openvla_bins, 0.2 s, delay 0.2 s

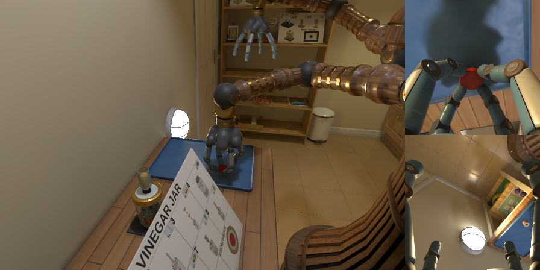R 277 -434 1207, 2 87 49, -50 44 -75, 195, tips 0 -110 179, 109 0 179, 0 109 179, -109 0 179. L 80 119 861, 2 87 50, 96 -16 24, 35, tips 0 25 178, 28 0 178, 0 -29 179, -26 0 179. Base. Camera 586, -2 -87 -50

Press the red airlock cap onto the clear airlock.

128 128 128 128 128 128 255 128 128 128 128 128 128 128 128 128 128 128 128 98 111 109 128 128 128 26 128 128 128 128 128 128 128 128 128 128 128 128 128 128 128
